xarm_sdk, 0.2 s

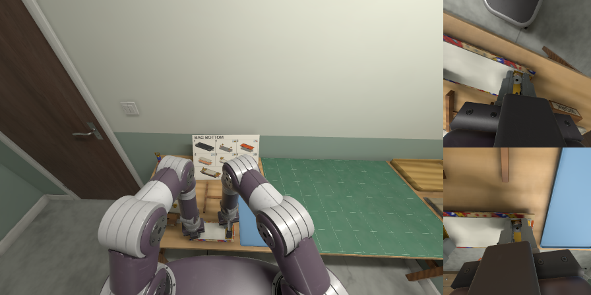R 353 -18 42, 1 0 -100, 22 -98 0, 18. L 302 138 43, 0 0 -100, -22 98 0, 18. Base. Camera 26 3 902, 72 2 -69, 3 -100 0
right.set_servo_cartesian([353.1, -17.5, 42.2, 179.9, -0.5, 12.8])
right.set_gripper_position(162)
left.set_servo_cartesian([301.9, 138.4, 43.1, -179.9, 0.2, -167.3])
left.set_gripper_position(162)
base.move(0.0, 0.0, 0.0)

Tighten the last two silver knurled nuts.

right.set_servo_cartesian([352.1, -17.2, 41.4, 180.0, -0.4, 13.2])
right.set_gripper_position(89)
left.set_servo_cartesian([301.8, 138.7, 43.4, -179.9, 0.2, -167.1])
left.set_gripper_position(89)
base.move(0.1, 0.0, 0.0)
